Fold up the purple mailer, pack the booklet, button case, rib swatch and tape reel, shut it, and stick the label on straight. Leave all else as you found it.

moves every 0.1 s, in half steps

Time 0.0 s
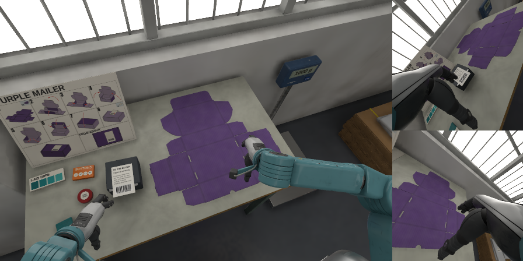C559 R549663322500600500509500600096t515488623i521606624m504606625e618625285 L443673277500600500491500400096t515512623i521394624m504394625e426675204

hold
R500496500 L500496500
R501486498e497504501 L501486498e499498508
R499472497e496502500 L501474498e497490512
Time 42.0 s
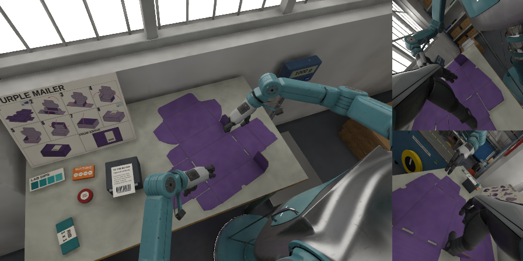C559 R550691370500600500410500457032t516515610i516581613m506543579e641647373 L513692312511599508420514442096t515512623i521394624m504394625e488655227

Rt501479516i502523515m498532546
Rt498476510i504519508m498554541
Rt499483503i504509502m499550523
Rt499491500i503504500m500531506
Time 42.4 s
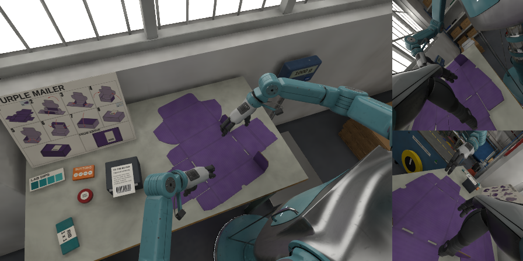C559 R550691370500600500410500457093t516490623i520603625m504594625e641647373 L513692312511599508420514442096t515512623i521394624m504394625e488655227

Ri502503499m500517500
hold
Rt499500500
Rm500502500
Li498500500m500513500
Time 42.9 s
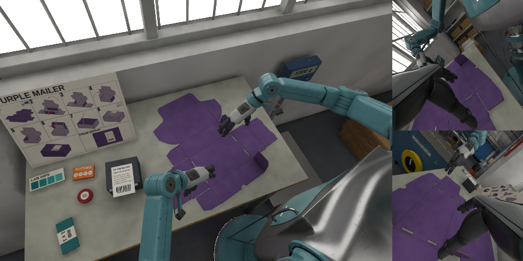C559 R550691370500600500410500457096t515488623i521602625m504606625e641647373 L513692312511599508420514442096t515512623i521394624m504394625e488655227

Li496500500m500540490
Li495500499m501557467
Lm502547452
Lm502523460
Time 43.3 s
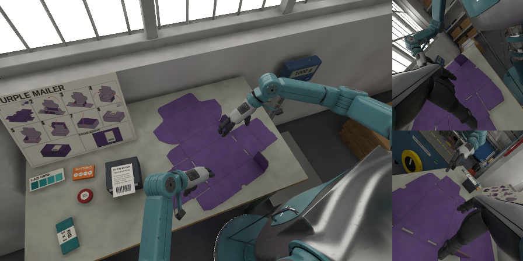C559 R550691370500600500410500457096t515488623i521602625m504606625e641647373 L513692312511599508420514442074t515512623i516395624m505451596e488655227

Li499499500
hold
Lm500500498
hold
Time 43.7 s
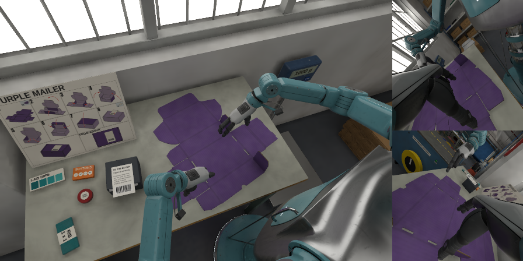C559 R550691370500600500410500457096t515488623i521602625m504606625e641647373 L513692312511599508420514442072t515512623i516394623m506456575e488655227

R496504483 L500504500t500491501i499505501
R485514445500502500500 L502514494t500485502i499510502
R475528417 L504522491499502502500t501485499i500511501
R475544417500502500500 L503524488t500487493i500513498
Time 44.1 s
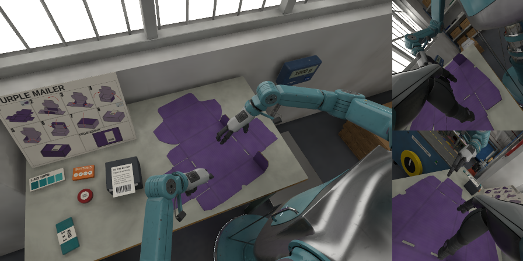C559 R547694360500600500409500458096t515488623i521602625m504606625e639651371 L513694311511599508419513443055t515499624i515403625m506456574e489656226

R482566437 L504526491t500488486i500512492
R491588468 L504526491499500502500t500490484i500513485
R497588490 L506524491t500496491i501510485
R500564500 L504524489497500501500t500496494i500503492
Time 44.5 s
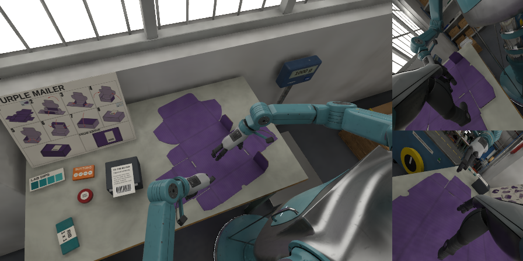C559 R544711351500600500409500458096t515488623i521602625m504606625e636658365 L514700309510599507419512443033t516486609i515421612m506456574e490657224

R502540501 L504524489t500499500i500499501
R500530500 L504524491499500502500t500494499i500504501m500501498
R500526500 L504524491t500500501i500501499m500501500
L504524491t500495499i501506497m500500499
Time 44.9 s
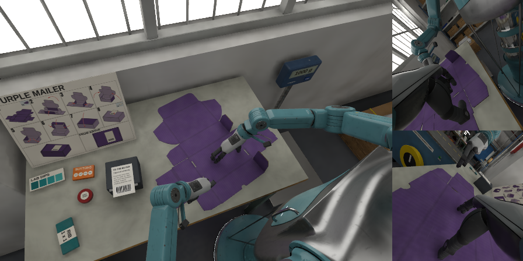C559 R544716351498600500409498458096t515488623i521602626m505604625e636660363 L515705307509599506419511443027t516482608i516423610m506457573e491658222

L504526491499502502500t501492498i502508497m500500497
Ri500505498m499503501 L504526491t501489497i502511497
Ri500506498 L504524491t500504499i499496499m500500501
Ri500507498m499504501 L504524491497500501500i499492500m500500503
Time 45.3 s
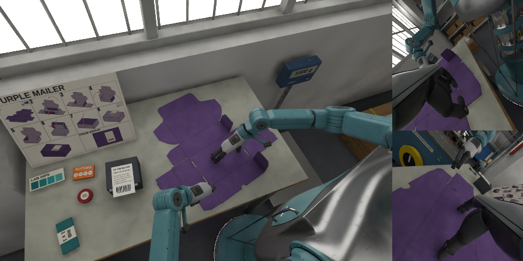C559 R544716351497600500409497458096t515487623i521602625m505604625e637660363 L516709305508599506418510444015t516474606i517432607m506457571e493659221

Rt501501500i500504498 L501524492
Ri500501500m499505501 L501524492
Ri500499500 L501522492t500501500
L501512496
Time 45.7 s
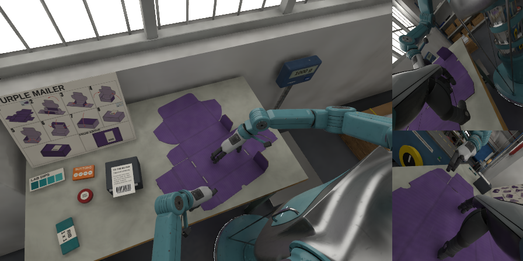C559 R544716352497600500409497458096t515488623i521607624m505605625e637660363 L517715303508600505418509443029t516483607i516423607m506457574e494660220

Rm498505501
Rm498506501
hold
R503520499
Rm498507500
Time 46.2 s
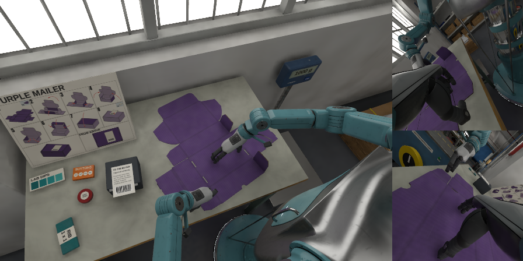C559 R544716352496600500409497458096t515488623i521606624m505605626e637660363 L517715302507600505418509443029t516483607i516423607m506457574e494660220

L495502502
hold
Rm498508500
Rt501502500
Rm498509499
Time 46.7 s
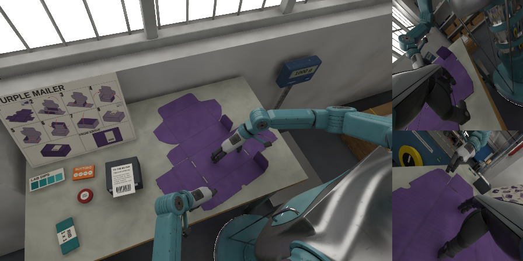C559 R544716352496600500409497458096t515488623i521606624m504606626e637660363 L517715303507600505418509443029t516483607i516423607m506457574e494660220

Rt501503500m498508499
Rt501505501
Rt501505501
Rm499502500
Rm499501500
Rm499500500
Rm499499501
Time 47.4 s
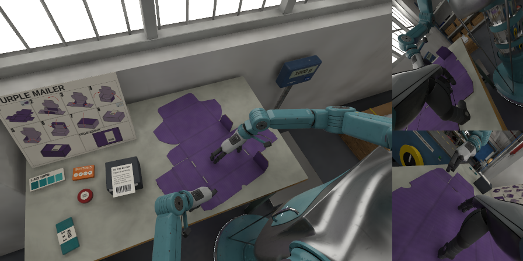C559 R544717352498600500409498458096t515488622i521606624m503611624e637660363 L517715303507600505418509443029t516483607i516423607m506457574e494660220

Rm499498501
Rm499497502
hold
Rm500496502
Rm500495502
hold
Rm500494502
hold
Rt500504501m500493502
hold
Rm500492502
hold
hold
Rm501491502
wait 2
Rm501490502
hold
Rm501489502
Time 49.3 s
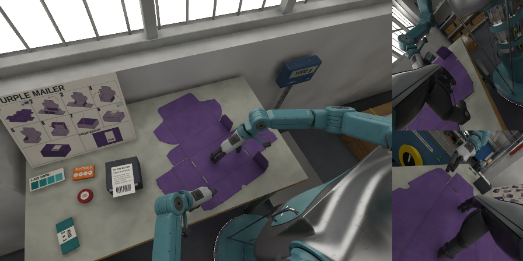C559 R544716351497600500409498458096t516488622i521606624m504608625e636660363 L517716303508600505418509443029t516483607i516423607m506457574e494660220

hold
hold
Rm501489502
Rt499505501
Rm501488502
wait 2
Rm501487502
L499502502
L503520503
R508520501 L507540505
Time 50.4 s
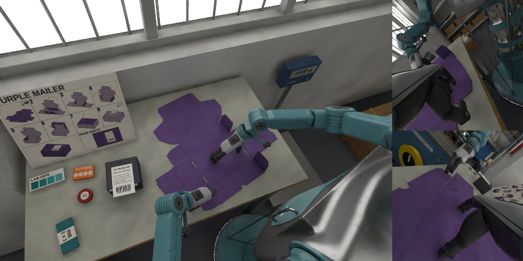C559 R543716351497600500409498458096t515488622i521606624m504607625e636660363 L517718303508600505418509443029t516483607i516423607m506457574e495660220

Rm501487502 L513532510
L518512514
Rm501486503 L524508516
L526508517
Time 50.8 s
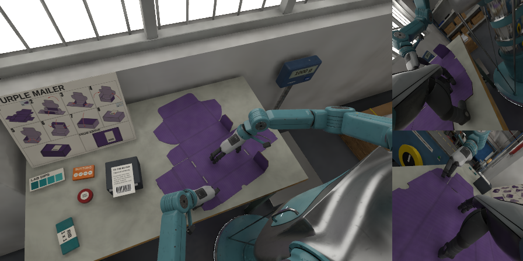C559 R543716351497600500409497458096t515489622i521606624m504606625e636660363 L520720305506600505418508443030t516484607i516423607m506457574e496663222

L517504511507500488500
R510522502 L510502506517502474500
Rm501493501 L504500501522500468500
Rt501502500m501494501 L502498501522500466500
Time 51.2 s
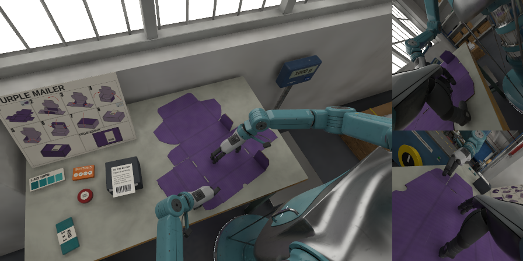C559 R543716351497600500409497458096t514490623i521606624m504601626e636660363 L521718306522596515421527445031t516485607i516423607m506457574e498664221

Rm501495501 L504492501519500473500
Rm500496502 L503486503514500482500t499498499
Rt502502501m500497502 L505478504507500488500
Rm500497502 L507474505t499497499
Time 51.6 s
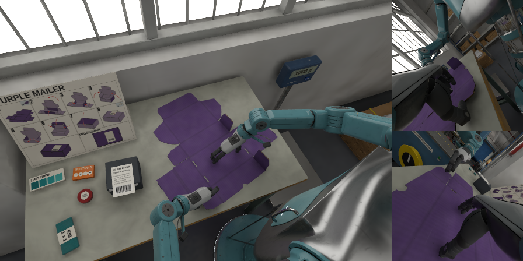C559 R543716351497600500409497458096t514491623i521606624m504602626e636660363 L522715306533592523425540448030t516484607i516423607m506457574e500664219

Rm500498502 L507482505
Rm500499501
Rt502502500m500500501
Rt503501500m500501501
Rm500502501
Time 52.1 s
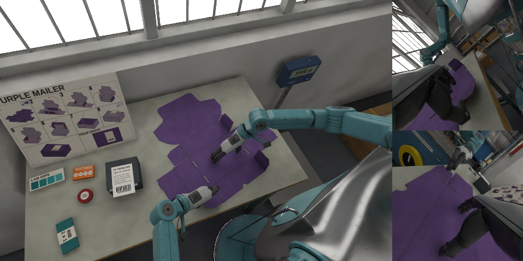C559 R543716351497600500409497458096t515491623i521606624m504602626e636660363 L522713306533592523425540448029t516483607i516423607m506457574e499664218

Rm500502501
Rm500503501
Rm500504501 L508490507
Rt503501500 L511476511t500499500
Rt504501500m499505500 L516468513
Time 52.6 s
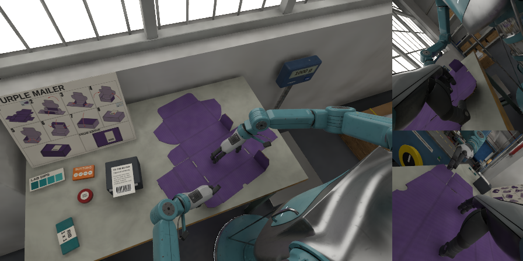C559 R544716352497600500409497458096t515492623i521606624m505603626e637660363 L523711307533592523425540448029t516483607i516423607m506457574e499663218

Rm499505500 L518470514
Rm499506500 L521472517499500502500t499499500
L527474519496500505500
Rm499506500 L532480523496502505500
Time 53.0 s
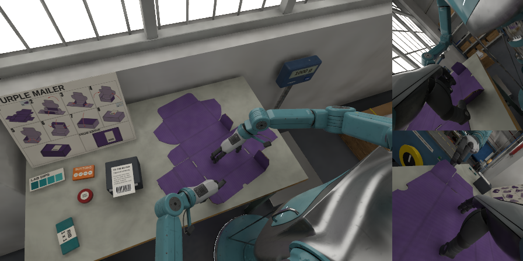C559 R544716352497600500409498458096t515492622i521606624m505604626e636660363 L527705310531593522424538447028t516483607i516423607m506457574e497663220

L533486524496502505500
Rm499507499 L536494527496500505500
Rt504500500 L539500531t501501500
Rm498508499 L543510532
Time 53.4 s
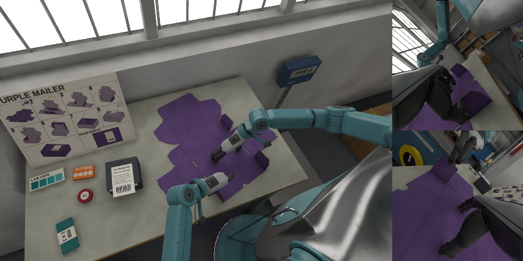C559 R544716352497600500409498458096t515493622i521606624m504605625e636660363 L534703314528594519422534447028t515483607i516423607m506457574e498665225

Rt505500501 L542520530
L538530528499500502500
Rm499503500 L533534524498500506500
Rt505500500 L529538520495500507500
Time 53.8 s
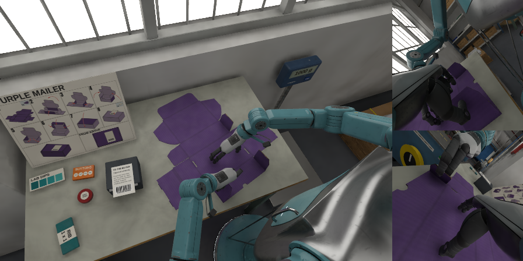C559 R544716352498600501409499458096t515492623i521606624m503609625e636660363 L542708320527595518422533447029t516483607i516423607m506457574e503670232

Rm500501501 L521540517495500507500
Rm500500501 L514538512495500507500
L508532507498500506500
Rm500499501 L505526504499500504500
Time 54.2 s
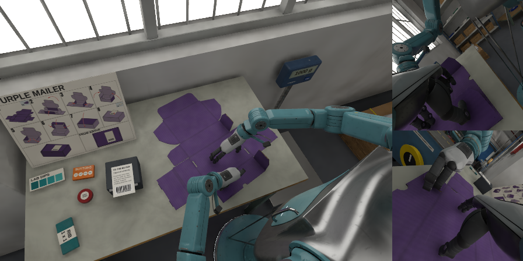C559 R544716352498600501409498458096t516492623i521606624m504610625e636660363 L547716324522596515420526446029t516483607i516423607m506457574e506672236

Rm500498501 L502520501
L497492497t499501500
Rm500497501 L490450494
L478414489
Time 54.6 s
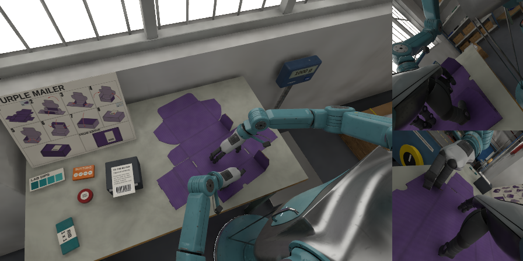C559 R544716352498600500409498458096t516491622i521606624m504609625e636660363 L546712323521597514420525445029t516484607i516423607m506457574e504671235

Rm500496501 L468408478
Rm500496502 L452426470497500501500
Rm500495502 L434450465496498505500
L421478483493496506500
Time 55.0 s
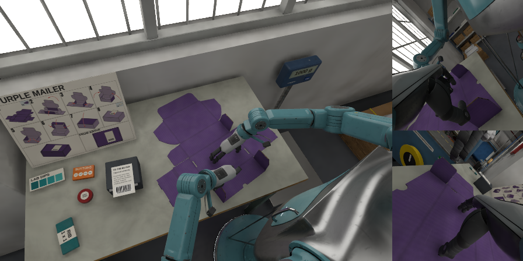C559 R543716352498600500409498458096t516491622i521606624m504609625e636660363 L536696317519597514420523444030t516484607i516423607m506457574e495663230

Rm500494502 L414500515493494506500
L415512541496492505500
Rm501494502 L418518555497490503500
Rm501493501 L419518558497488503500
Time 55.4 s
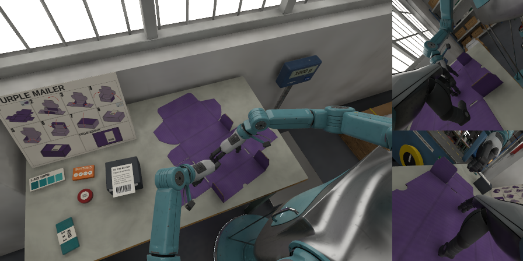C559 R543716352498600500409498458096t516491622i521606624m504609625e636660363 L520697322515598511422519440030t516484607i516423607m506457574e492661235

L421518559498488506500
L422520560498490506500
Rm501492502 L422522560496490505500
L425530558496488505500
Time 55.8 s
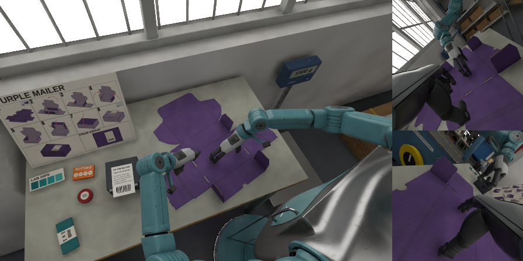C559 R543716352498600501409498458096t516490622i521606624m504608625e636660363 L501702336512599510427515433030t516484607i516423607m506457574e491659249

Rt503502500m501491502 L430542556497488507500
L436556552495488507500
L441564550495488507500
Rm500490503 L462548536495492507500
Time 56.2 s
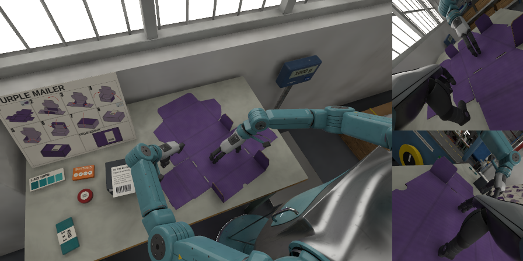C559 R543716352498600501409498458096t516490622i521606624m504609625e636660363 L488711346509599507432511427030t516484607i516423607m506457574e493656265

L484522517498496506500
Rm500489503
L498502499
Rm501488502
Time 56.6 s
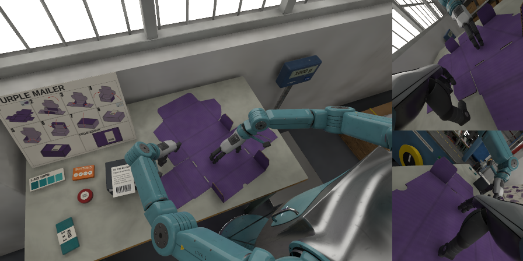C559 R543716351497600500409498458096t516490622i521606624m504608625e636660363 L484715349506600506434508425030t516484607i516423607m506457574e494655269

hold
Rt502502501m501488502
L502502501
Rm501487502
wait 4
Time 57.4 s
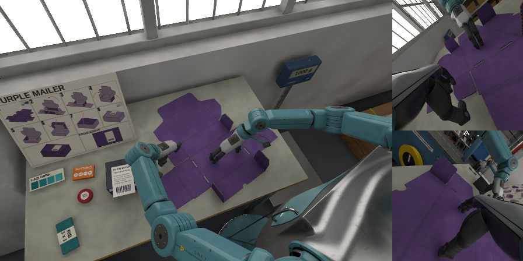C559 R543716351497600500409498458096t516490622i521606624m504606625e636660363 L485716349506600506434508425030t516484607i516423607m506457574e494655269

hold
hold
Rm501487501
Rm501487502
Rt501503500m501486502
hold
Rm501487502
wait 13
Rt502502500
hold
Rm502487503
hold
hold
Rm501487502
hold
hold
hold
hold
hold
hold
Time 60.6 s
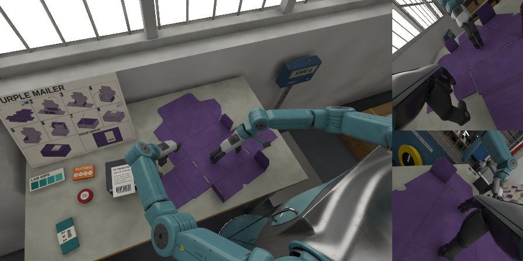C559 R543716351497600500409497458096t516490622i521606624m504606626e636660363 L485716349506600506434508425030t516484607i516423607m506457574e494655269

L507522503500498500500
L515542506500496500500
Rm501487501 L520534510
L520512514
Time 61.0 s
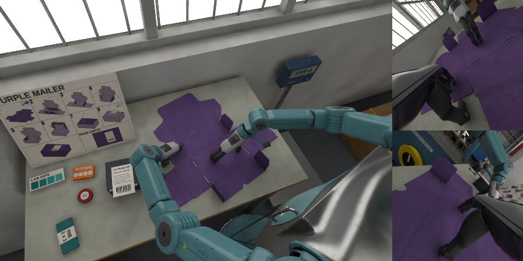C559 R543716351497600500409497458096t516490622i521606624m504606626e636660363 L487720350506600507435509424029t515484607i516423607m506457574e497656270

Rm501488501 L524508516t501500500
L524508516501500496500
L518504509511500487500
Rt500502501m500493502 L511502504523502479500
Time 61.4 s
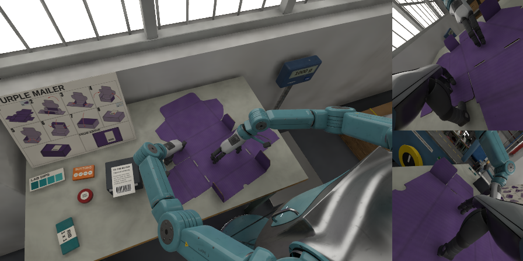C559 R543716351497600500409497458096t518490622i521606624m505600625e636660363 L490720352508599510436512424031t515485607i516423607m506457574e498657271

Rm500496502 L506500500527500474500t502498499
Rm500498502 L504498500527500474500
Rt499503500m500500502 L507492499523500479500t503497499
Rm500501502 L509484499517500485500
